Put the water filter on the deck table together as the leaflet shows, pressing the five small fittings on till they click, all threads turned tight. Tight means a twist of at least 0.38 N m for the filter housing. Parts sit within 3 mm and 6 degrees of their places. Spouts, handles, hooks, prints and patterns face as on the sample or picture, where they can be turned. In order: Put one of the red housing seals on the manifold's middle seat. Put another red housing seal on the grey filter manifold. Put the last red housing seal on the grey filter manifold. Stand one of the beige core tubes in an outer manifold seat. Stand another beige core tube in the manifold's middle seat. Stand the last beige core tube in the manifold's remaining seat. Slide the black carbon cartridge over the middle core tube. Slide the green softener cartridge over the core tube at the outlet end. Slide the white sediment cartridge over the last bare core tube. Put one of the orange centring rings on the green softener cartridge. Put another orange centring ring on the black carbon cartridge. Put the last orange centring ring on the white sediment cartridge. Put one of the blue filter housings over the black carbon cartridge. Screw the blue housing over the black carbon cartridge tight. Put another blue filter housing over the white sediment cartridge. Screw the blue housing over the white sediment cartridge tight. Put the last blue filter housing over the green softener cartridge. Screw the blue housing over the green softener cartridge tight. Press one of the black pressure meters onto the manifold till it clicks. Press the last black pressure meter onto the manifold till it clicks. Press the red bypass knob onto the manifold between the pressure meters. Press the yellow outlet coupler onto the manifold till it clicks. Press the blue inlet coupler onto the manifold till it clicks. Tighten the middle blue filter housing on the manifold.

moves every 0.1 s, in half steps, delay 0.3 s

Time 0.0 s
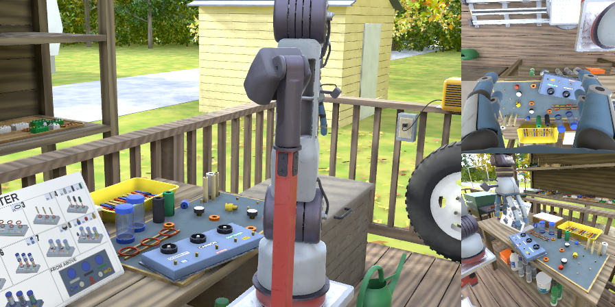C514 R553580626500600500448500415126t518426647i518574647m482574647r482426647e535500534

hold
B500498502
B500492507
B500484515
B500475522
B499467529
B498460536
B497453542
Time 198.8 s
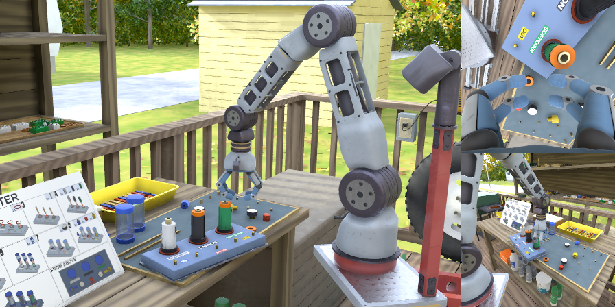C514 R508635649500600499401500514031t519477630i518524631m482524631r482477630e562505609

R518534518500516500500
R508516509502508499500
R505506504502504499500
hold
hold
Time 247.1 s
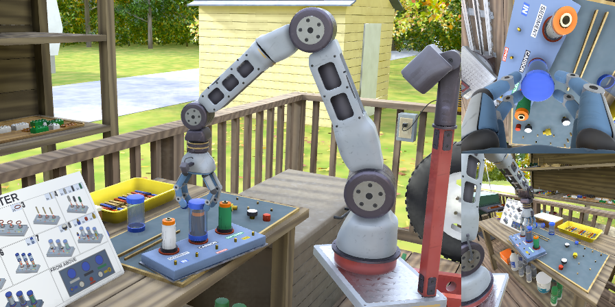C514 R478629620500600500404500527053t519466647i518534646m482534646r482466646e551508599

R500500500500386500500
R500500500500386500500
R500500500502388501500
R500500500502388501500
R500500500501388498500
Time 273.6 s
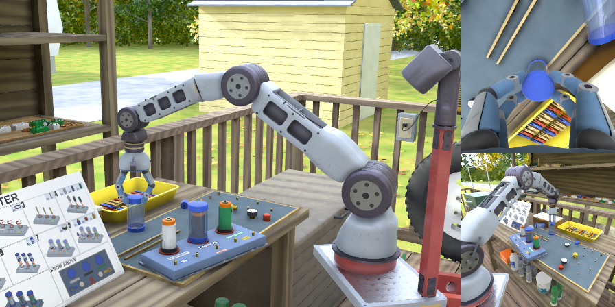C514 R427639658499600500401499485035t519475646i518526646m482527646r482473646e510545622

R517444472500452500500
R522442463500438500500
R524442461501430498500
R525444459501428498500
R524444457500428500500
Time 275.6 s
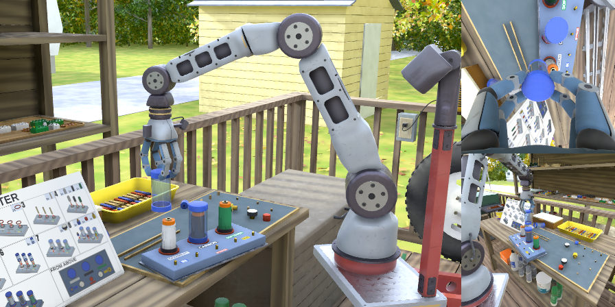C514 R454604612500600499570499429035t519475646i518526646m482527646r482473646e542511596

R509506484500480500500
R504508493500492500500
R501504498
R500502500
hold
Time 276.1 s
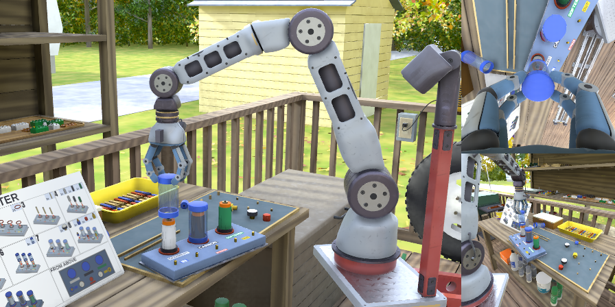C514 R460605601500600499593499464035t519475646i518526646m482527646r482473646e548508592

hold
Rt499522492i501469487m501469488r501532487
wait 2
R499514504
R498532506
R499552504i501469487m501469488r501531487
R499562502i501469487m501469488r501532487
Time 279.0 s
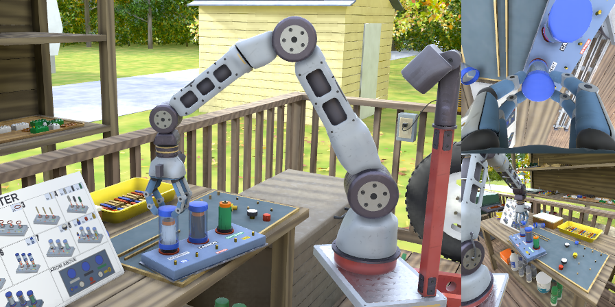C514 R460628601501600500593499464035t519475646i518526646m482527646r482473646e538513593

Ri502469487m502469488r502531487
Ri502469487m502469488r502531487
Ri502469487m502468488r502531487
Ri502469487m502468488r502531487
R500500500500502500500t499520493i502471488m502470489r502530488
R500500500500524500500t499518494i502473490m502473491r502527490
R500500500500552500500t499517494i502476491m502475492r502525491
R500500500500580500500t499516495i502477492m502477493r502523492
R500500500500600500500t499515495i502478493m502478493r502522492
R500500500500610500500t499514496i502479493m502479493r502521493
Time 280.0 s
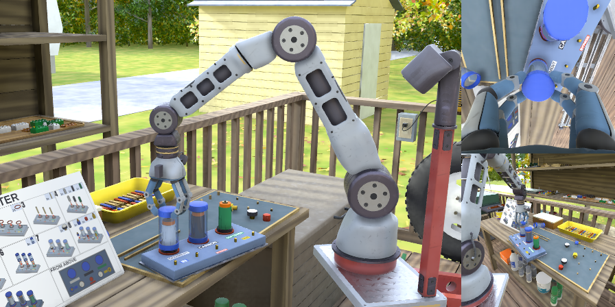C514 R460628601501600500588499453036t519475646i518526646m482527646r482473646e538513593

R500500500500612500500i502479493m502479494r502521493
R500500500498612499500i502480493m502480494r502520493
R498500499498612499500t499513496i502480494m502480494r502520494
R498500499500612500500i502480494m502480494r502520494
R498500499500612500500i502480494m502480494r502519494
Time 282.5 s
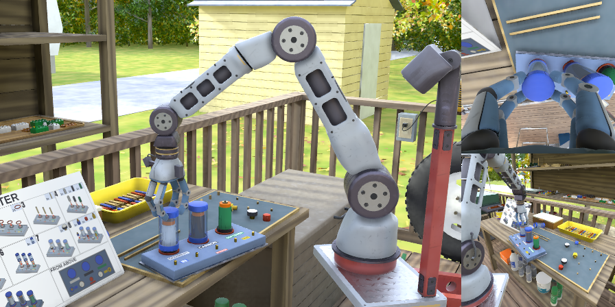C514 R460628601500600501564499577037t518474646i518526646m482527646r482473646e538513593

R500502500500520500500t500499500i500501499m500500499r500499500
R500502500499464502500t500497500i500502500m500502500r500497500
R500500500499422502500t500493500i500506500m500506500r500494500
R500500500500400500500t500493500i500506500m500507500
R500500500500390500500t500496500i500504500m500504500r500497500
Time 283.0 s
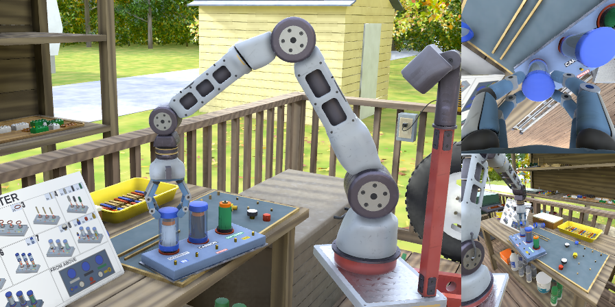C514 R460628601501600501598499519041t519472647i518529647m482530646r482471646e538513593

R500500500500386500500t500499500i500501500m500501500
R500500500500386500500t500501500m500499500
R500500500500388500500
R500500500500388500500
R500500500500388500500
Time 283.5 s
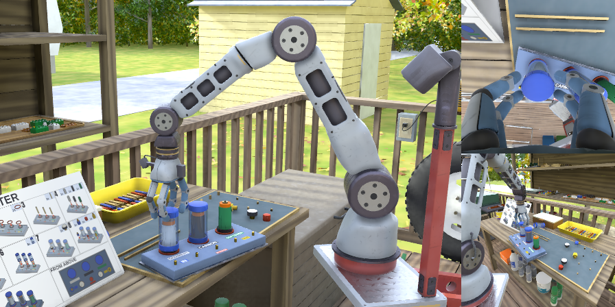C514 R460628601500600501538499592053t519465646i518534647m482535646r482466646e538513593

R500500500500386500500
R500500500500386500500
R500500500500388500500
R500500500500388500500
R500500500500388500500
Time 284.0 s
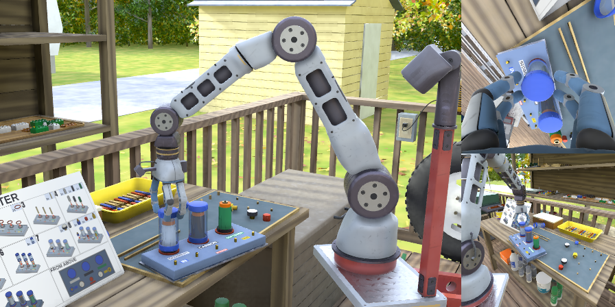C514 R460628601500600500440500580052t519466647i518534647m482535646r482466646e538513593

R500500500500388500500
R500500500500386500500
R500500500500386500500
R500500500502388501500
R500500500502388501500
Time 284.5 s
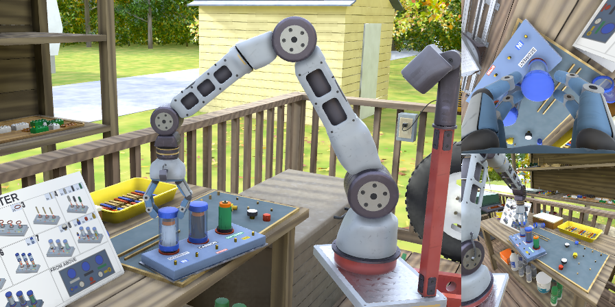C514 R460628601500600500400500490052t519466647i518534647m482535646r482466646e538513593

R500500500500388500500
R500500500500388500500
R500500500502386501500
R500500500502386501500
R500500500500388500500
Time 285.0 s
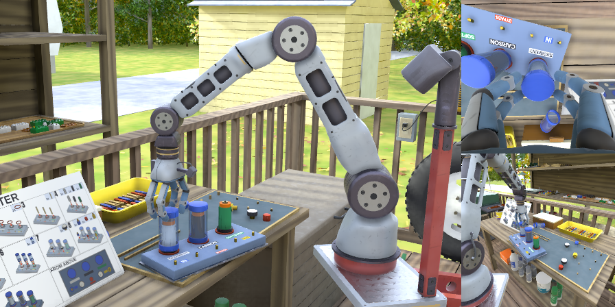C514 R460628601500600500457499410052t519466647i518534647m482535646r482466646e538513593

R500500500500388500500
R500500500502388501500
R500500500502390501500t500501500i500499500m500499500r500501500
R500500500500404500500t500505500i500495500m500495500r500504500
R500500500500424500500
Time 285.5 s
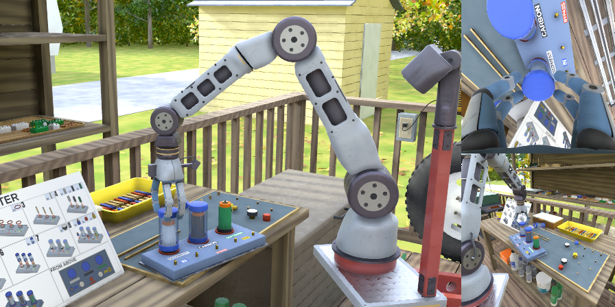C514 R460628601500600500556500417052t519466647i518534647m482535646r482466646e538513593

R500500500500454500500t500505500i500495500m500495500r500504500
Rt500505500i500495500m500495500r500504500
Rt500502500i500499500m500495500r500504500
Rt500499500m500501500r500504500
R500500500500504500500t500504499i500495499m500496499
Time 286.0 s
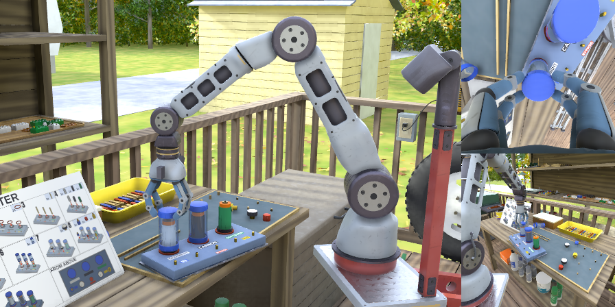C514 R460628601500600500595500470043t519471647i518530647m482530646r482470646e538513593

R500500500500524500500t500510498i500486497m500488497r500510498
R500500500500552500500t500515496i500479494m500480494r500518495
R500500500500582500500t500515496i500479494m500479494r500519494
R500500500500602500500
R500500500500610500500
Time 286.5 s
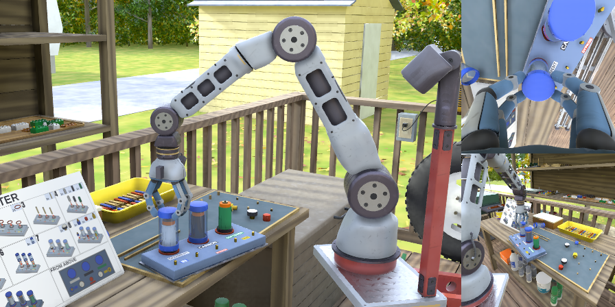C514 R460628601500600500591500459040t519473647i518528647m482528646r482472646e538513593

R500500500498612499500
R500500500498614499500
R500500500500614500500
R500500500500612500500
R500500500498612499500
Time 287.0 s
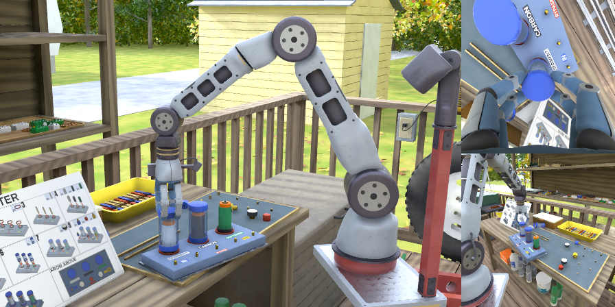C514 R460629601500600500520500402039t519473647i518528646m482527646r482473646e538513593

R500500500498614499500
R500500500500614500500
R500500500500614500500
R500500500500614500500
R500500500499612502500
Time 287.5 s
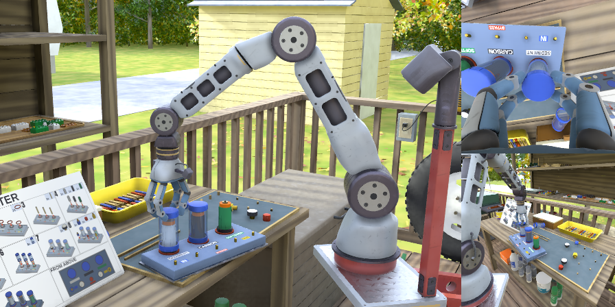C514 R460629601500600500426500433039t519473647i518528646m482527646r482473646e538513593

R498500499499612502500
R498500499498614499500
R500500500498614499500
R500500500500612500500
R500500500500612500500
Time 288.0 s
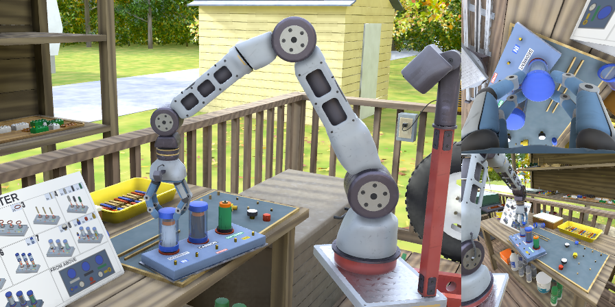C514 R460629601500600500404500529038t519473647i518527646m482527646r482473646e538513593

R500500500500614500500
R500500500500614500500
R500500500500614500500
R500500500500614500500
R499500502500612500500
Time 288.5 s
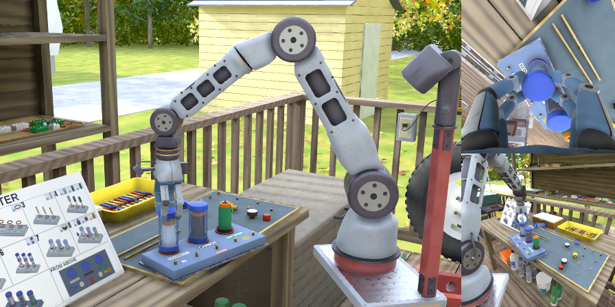C514 R460629601500600500466500594038t519473647i518528646m482527646r482473646e538513593

R499500502500612500500t499512497i500484496m500484496r500515496
R500500500500614500500t500504499i500494499m500494499r500506499
R500500500500612500500t500499500i500501500m500501500r500499500
R500500500500596500500
R500500500500574500500i500501500
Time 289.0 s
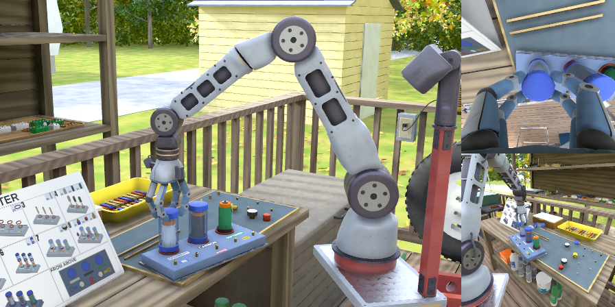C514 R460629601500600500571500570039t519473647i518528647m482527646r482473646e538513593

R500500500500520500500t500499500m500501500r500499500
R499500502500464500500t500498500i500502500m500502500r500498500
R499500502500422500500t500494500i500505500m500506500r500495500
R500500500500400500500m500506500r500495500
R500500500500390500500t499497500i500503500r500497500
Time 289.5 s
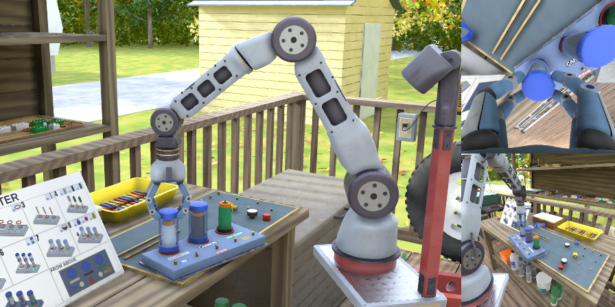C514 R460629601500600500597500523043t519471647i518530647m482529646r482470646e538513593

R500500500502386501500m500501500
R500500500502386501500
R501500498500388500500m500499500
R500500500500388500500
R500500500500388500500
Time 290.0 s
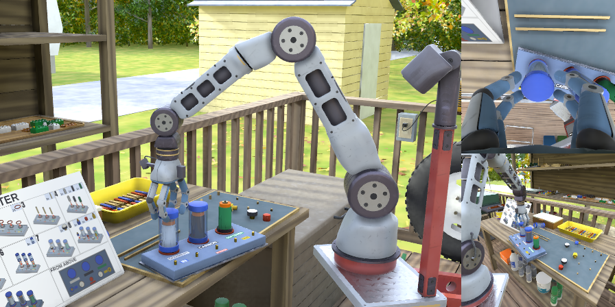C514 R460629601500600500539500592052t518466647i518534647m482535646r482466646e538513593

R500500500500388500500
R500500500500386500500
R500500500500386500500
R500500500500388500500
R500500500500388500500
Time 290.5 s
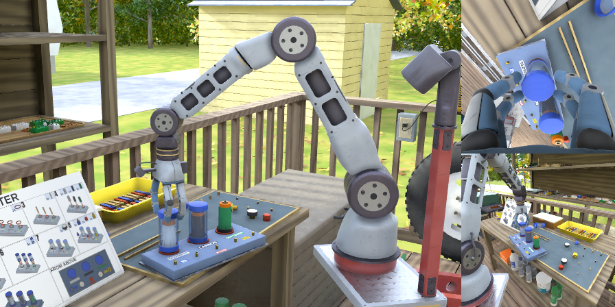C514 R460629601500600500441500581052t518466647i518534647m482534646r482466646e538513593

R500500500502388501500
R500500500502386501500
R500500500500386500500
R500500500500388500500
R500500500500388500500
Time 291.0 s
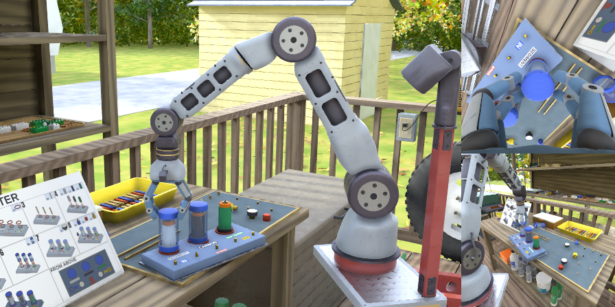C514 R460629601500600500400500502052t518466647i518534647m482534646r482466646e538513593

R500500500500388500500
R500500500500388500500
R500500500502386501500
R500500500502386501500
R500500500500388500500
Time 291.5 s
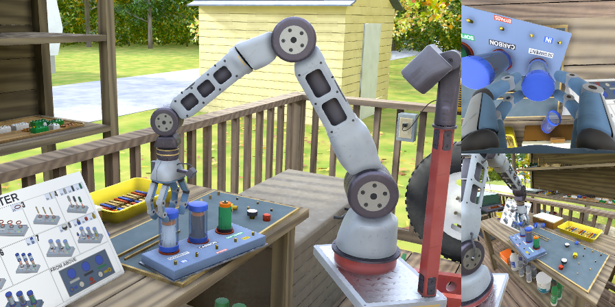C514 R460629601500600500447500415052t518466647i518534647m482534646r482466646e538513593

R500500500500388500500
R500500500502388501500
R500500500502390501500t500502500i500498500m500499500r500501500
R500500500500404500500t500505500i500495500m500495500r500505500
R500500500500424500500t500505500
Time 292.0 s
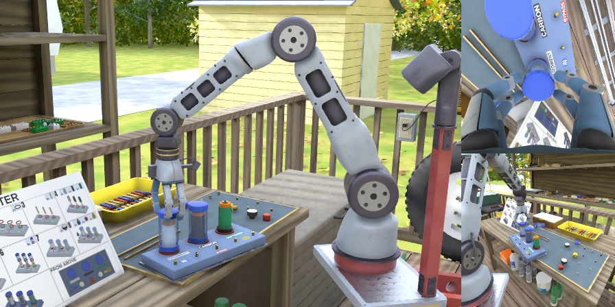C514 R460629601500600500555500417052t518466647i518534647m482534646r482466646e538513593

R500500500500454500500t500506500i500495500m500495500r500505500
Rt500506500i500495500m500495500r500505500
Rt500501500i500494500m500499500r500505500
Rt500503499i500496499m500496499r500503499
R500500500500504500500t500509497i500488496m500488497r500510497
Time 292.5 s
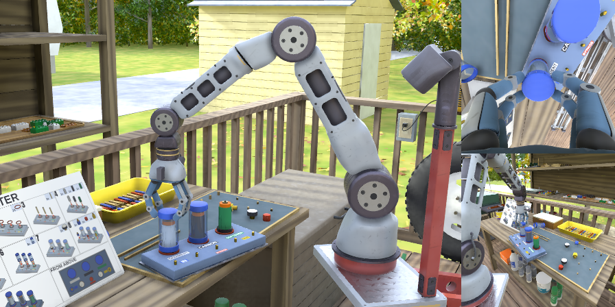C514 R460629601500600500595500468043t518471647i518530647m482530647r482470646e538513593

R500500500500524500500t500515496i500481494m500481495r500518495
R500500500500552500500t500516495i500479493m500479494r500520494
R500500500500580500500t500513496i500483495m500483495r500516495
R500500500500600500500t500510497i500486496m500487497r500513497
R500500500500610500500
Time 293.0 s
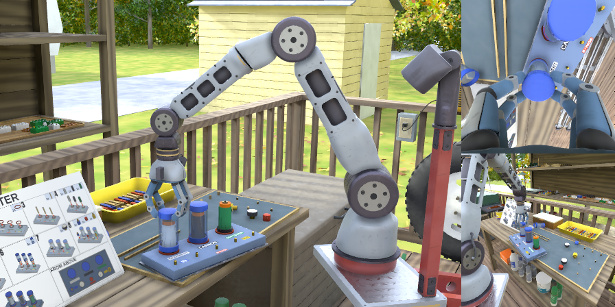C514 R460629601500600500591500458038t519473647i518528646m482528646r482473646e538513593

R500500500498614499500i500485496m500485496
R500500500498614499500t500512496i500483495m500483495r500516495
R500500500500614500500t500513496i500481494m500481494r500518494
R500500500500612500500t499514496i500480494m500480494r500519494
R498500499498612499500
